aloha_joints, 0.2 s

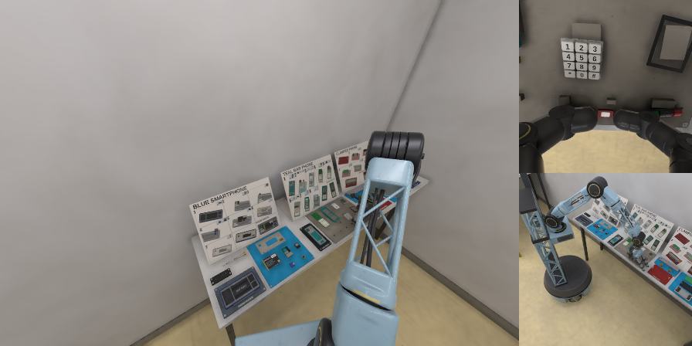R joints 34 47 -12 92 13 43 16, 597 -498 831, 0 0 -100, 36 -93 0, 16, tips 0 -21 158, 30 125 157, 0 19 160, -30 125 157. Torso joints 465. Base. Camera 27 189 1635, 82 -13 -56, -16 -99 0
[0.597, 0.816, -0.218, 1.600, 0.232, 0.748, 0.279, 0.11, 0.000, -0.021, 0.158, 0.030, 0.125, 0.157, 0.000, 0.019, 0.160, -0.030, 0.125, 0.157, 0.465, 0.000, 0.000, 0.000]

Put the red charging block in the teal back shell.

[0.598, 0.816, -0.218, 1.600, 0.232, 0.748, 0.278, 0.08, 0.000, -0.017, 0.158, 0.030, 0.125, 0.157, 0.000, 0.015, 0.160, -0.030, 0.126, 0.157, 0.465, 0.000, 0.000, 0.000]
